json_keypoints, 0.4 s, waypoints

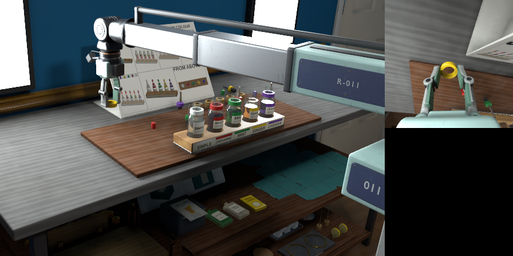R 190 -937 82, 0 0 -100, -98 -21 0, 37. Base. Camera 900 277 588, -60 -69 -39, -77 64 5
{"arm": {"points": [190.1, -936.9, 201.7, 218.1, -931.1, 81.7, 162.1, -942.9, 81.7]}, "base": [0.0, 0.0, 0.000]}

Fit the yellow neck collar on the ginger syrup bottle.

{"arm": {"points": [69.8, -829.3, 242.7, 79.4, -827.0, 122.7, 59.8, -831.1, 122.7]}}
